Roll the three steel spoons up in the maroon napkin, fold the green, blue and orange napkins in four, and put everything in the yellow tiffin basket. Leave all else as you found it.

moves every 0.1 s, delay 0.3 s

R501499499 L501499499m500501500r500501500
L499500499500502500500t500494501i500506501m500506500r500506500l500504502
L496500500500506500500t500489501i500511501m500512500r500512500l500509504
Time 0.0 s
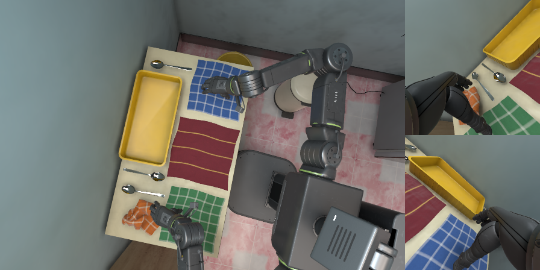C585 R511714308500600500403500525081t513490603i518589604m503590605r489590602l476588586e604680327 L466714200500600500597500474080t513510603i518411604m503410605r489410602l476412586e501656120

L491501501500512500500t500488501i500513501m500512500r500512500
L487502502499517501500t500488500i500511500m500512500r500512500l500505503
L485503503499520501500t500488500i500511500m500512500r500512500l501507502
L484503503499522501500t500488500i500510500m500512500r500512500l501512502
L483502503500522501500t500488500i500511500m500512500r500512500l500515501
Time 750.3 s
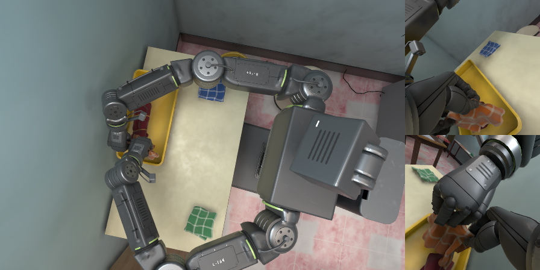C585 R431705258499600492480492402000t512528605i518541605m504540606r489539602l476540592e503662312 L449705255499600493480492402000t510466604i518457606m501457606r489461602l476460592e479651172

R502503501 L502503500
hold
hold
hold
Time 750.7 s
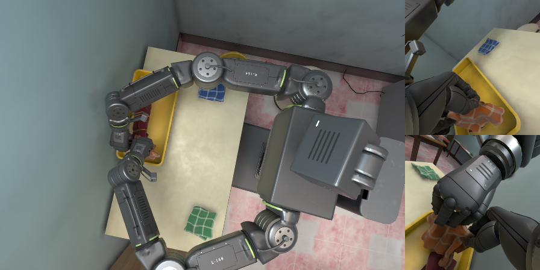C585 R431710258498600492480492402000t512528605i518541605m504540606r489539602l476540592e503665312 L449710254499600492480492402000t510466604i518457606m501457606r489461602l476460592e479653172

hold
hold
R503499501 L502499501
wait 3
R502499501
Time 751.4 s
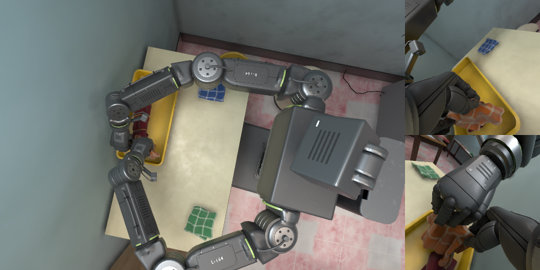C585 R431710258498600492480492402000t512528605i518541605m504540606r489539602l476540592e503665312 L449710255499600492480492402000t510466604i518457606m501457606r489461602l476460592e479653172

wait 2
R503502502499500500500 L503502502499500501500
R505505503498500500500e500502504 L504505503
R507509505497500501500 L506510505498500501500
R509512507497500501500 L508513506497500501500
R510513509496500501500 L509514509496500501500e496499513
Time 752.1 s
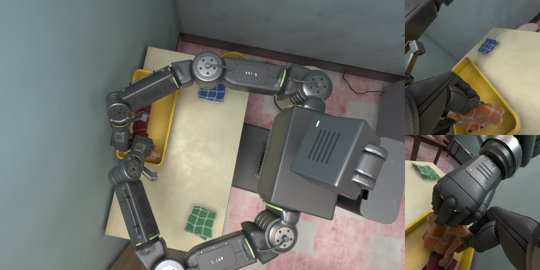C585 R431710259498600492480491402000t512528605i518541605m504540606r489539602l476540592e503665313 L449710255498600491480491402000t510466604i518457606m501457606r489461602l476460592e479653172

R510512511496500501500 L509513511496500501500
R509511514496500501500 L508512514496500501500
R508510516496500501500 L508511515496500501500
R507509516496499501500 L507510516496500501500
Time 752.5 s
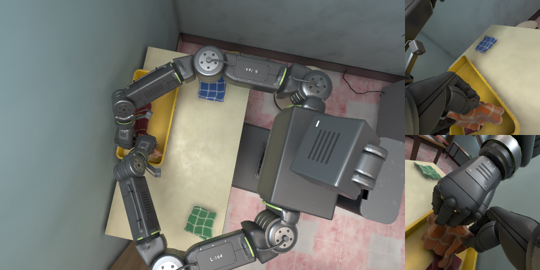C585 R433714260497599489480488403000t512528605i518541605m504540606r489539602l476540592e504667318 L451714256498599489480488403000t510466604i518457606m501457606r489461602l476460592e478654174

R507508517496499500500 L507509517496500501500
R507507518496500500500 L507508517496500501500
R507506518496500500500 L507507518496500501500
R507506518496500501500 L506507518496500501500
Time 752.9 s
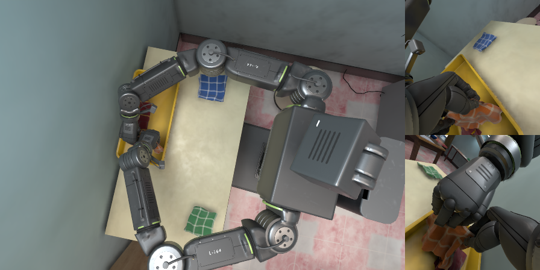C585 R435718265496599484481483403000t512528605i518541605m504540606r489539602l476540592e506670324 L453718261497599483480483403000t510466604i518457606m501457606r489461602l476460592e476653180

R506506518496500501500 L506507518496499501500e497500525
R506506518496500501500 L506507518497499501500e498499524
R505507518496500501500 L505507518497500501500
R505506517 L505507518497500501500
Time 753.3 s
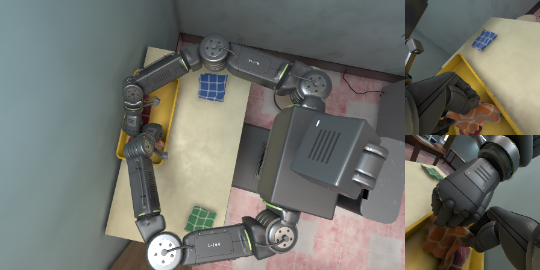C585 R437720271496598479481479404000t512528605i518541605m504540606r489539602l476540592e509673330 L455721267496598479480478404000t510466604i518457606m501457606r489461602l476460592e475653187

R505506517497500501500e507507509 L505507517497500501500
R505507517497500500500e507504508 L505508517497500501500
R505507517496500500500 L505508517497500501500
R505507516497500500500 L505507516497500501500
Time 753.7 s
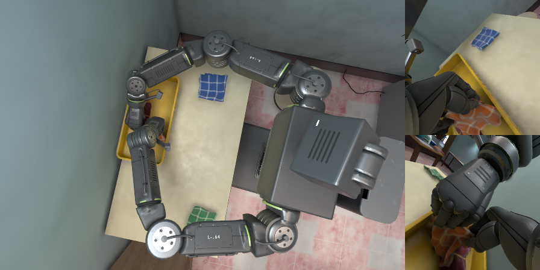C585 R438722277495597475481475405000t512528605i518541605m504540606r489539602l476540592e511676334 L456723273495597475481475405000t510466604i518457606m501457606r489461602l476460592e475653194

R504506514497500501500 L504506513497500501500
R504504511 L503505510
R503503507 L503504507
R502501504 L502502504499500500500
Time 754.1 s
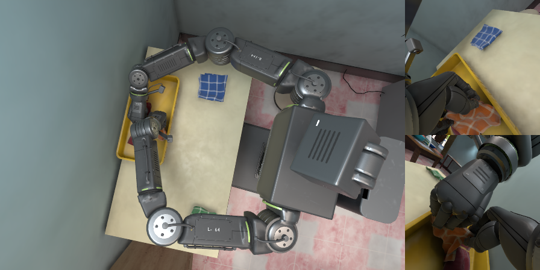C585 R439725282494596471481471406000t512528605i518541605m504540606r489539602l476540592e513678337 L458726278494596472481471406000t510466604i518457606m501457606r489461602l476460592e475654201

hold
hold
hold
hold
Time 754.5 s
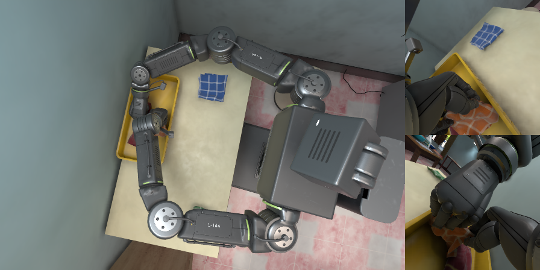C585 R440726284494595470481469407000t512528605i518541605m504540606r489539602l476540592e515679339 L458727281494595470481469407000t510466604i518457606m501457606r489461602l476460592e475655205

hold
R501499499499500500500
R501499498 L501499498
hold
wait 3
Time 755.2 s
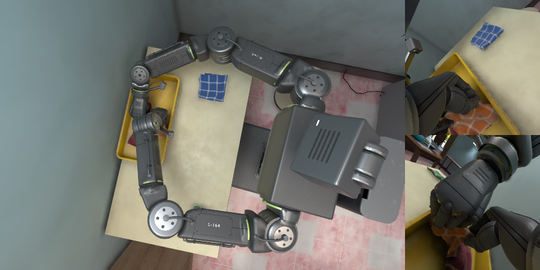C585 R440726284494595470481469407000t512528605i518541605m504540606r489539602l476540592e515680339 L458727281494595470481469407000t510466604i518457606m501457606r489461602l476460592e475655206

R502500502 L501501502
R502502505499500501500 L502503505499500501500
R503503509498500501500 L503504509498500501500
R504504512497500501500 L504505512497500501500
R504505514497500501500 L504506514496500501500
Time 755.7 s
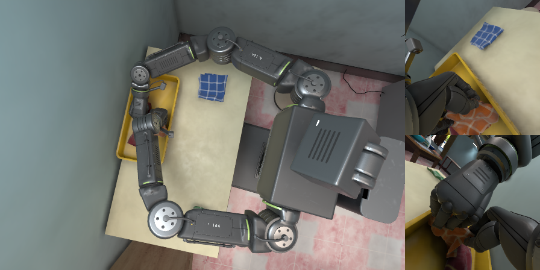C585 R440726285494595469481469407000t512528605i518541605m504540606r489539602l476540592e515680339 L458727281494595470481469407000t510466604i518457606m501457606r489461602l476460592e475655205

R504506514496500501500 L504507515496500501500
R504506514 L504508515496500501500
R504506514496500500500m500489494 L505508514497500501500e505505524
R504507514497500500500 L504508513497500501500
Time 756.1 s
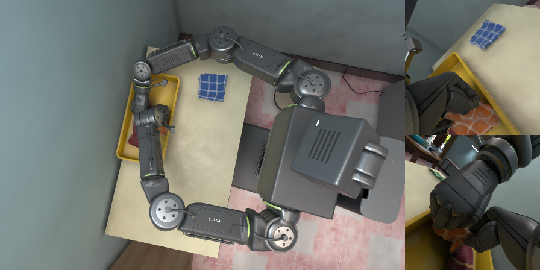C585 R440727288493594466481466408000t512528605i518541605m504540606r489539602l476540592e516682341 L459729285493594466481465408000t510466604i518457606m501457606r489461602l476460592e475656210

R504508513496500501500 L504508513497500501500
R504508513496500501500 L504509513496500501500
R504508512496500501500 L504510513496500501500
R504509512497500501500 L504511512497500501500
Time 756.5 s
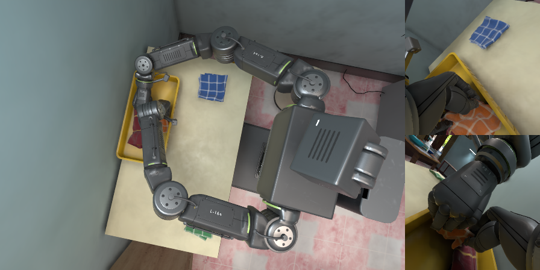C585 R441730293493592462482462409000t512528605i518541605m503540606r489539602l476540592e518684342 L460732289493592462482462410000t510466604i518457606m501457606r489461602l476460592e477657218

R504509512497500501500 L503511511497500501500
R504510512497500501500 L503511511497500501500e507516518
R504509511497500500500e499506495 L503511510497500501500e507518517
R503509509497500500500e498505493 L504511509497500501500e507519515
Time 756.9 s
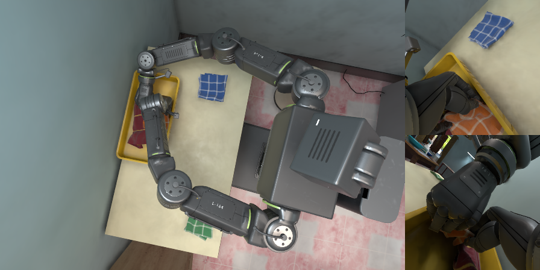C585 R442733297491591458482458411000t512528605i518541605m503540606r489539602l476540592e519687342 L461736294492591458482458411000t510466604i518457606m501457606r489461602l476460592e479660225

R503508508e497504493 L503510507e507517512
R502506505498500501500e497503494 L503508505e506515510
R502504504 L502506503499500501500e504513507
R502502502
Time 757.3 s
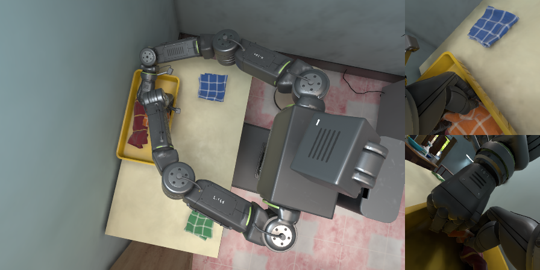C585 R443736301491589455482454413000t512528605i518541605m503540606r489539602l476540592e520689342 L461739297491589455482454413000t510466604i518457606m501457606r489461602l476460592e481665230

R502500500500500500500
L501500499
R501499499
hold
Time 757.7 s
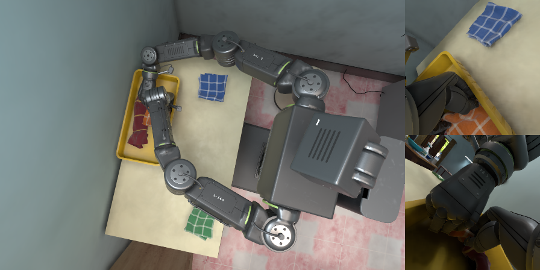C585 R443738303490588454483453414000t512528605i518541605m503540606r489539602l476540592e520690341 L462741299491588454483453414000t510466604i518457606m501457606r489461602l476460592e483669232

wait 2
Rt504528488i498485493m501492495r500502500l500501500 L501499499t505476488i498515493m502507496r500499500l500498500
R501498499t502514495i499498498m500503498r499509501l498508501 L501498500t504491496i499503498m502498499r499491501l499492501
R502497500t501497499i500513500m499511499r499517501l499517501 Lt503509500i500489500m501489500r500483501l499484501e501507501
R502496501t500490500i500517500m499515500r500516500l500518500 L502497501t503516501i500485500m501488499r500484500l499482500
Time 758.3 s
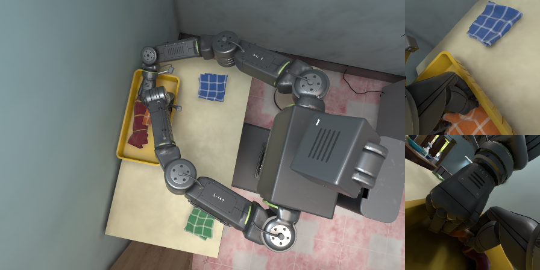C585 R443738303491588454482453414000t512528605i518541605m503540606r489539602l476540592e520690341 L462741299490588454483453414000t510466604i518457606m501457606r489461602l476460592e483669232

R502496501t500487501i500516499m500513499r501510499l501511499 L502497501t502518501i500483499m501487499r501491499l501486499
R502496501t500492501i500509500m500510500r501507499l501505499 L501496501t500510501i500491500m501492500r501493499l501494499e501508503
R502496501i500502500m500505500l501504499 L501496501i500497500l501497499e502507500
L501497500e501509502
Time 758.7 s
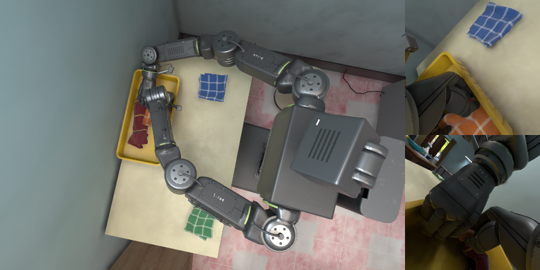C585 R443738303491588454482453414012t513527604i518552605m503550605r489553603l475555593e520690341 L462741299491588454483453414010t513472604i518449606m503448605r489447603l475446593e483670232

R502497501l501502500 L501497500t500499500e501507503
R502497501 L502497500e501507503
Le501507502
L502498500
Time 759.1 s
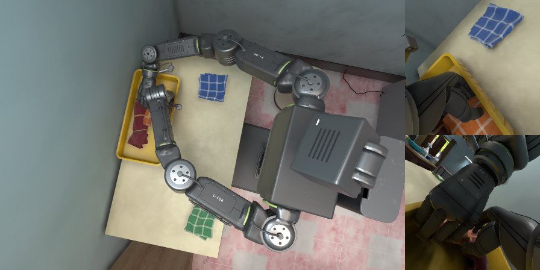C585 R443737304491588454482453413029t513519605i518560605m503559605r490560602l476561592e520689342 L462740300491588454483453414029t513482604i518440605m504440605r490440602l476439592e483672232

hold
hold
hold
hold
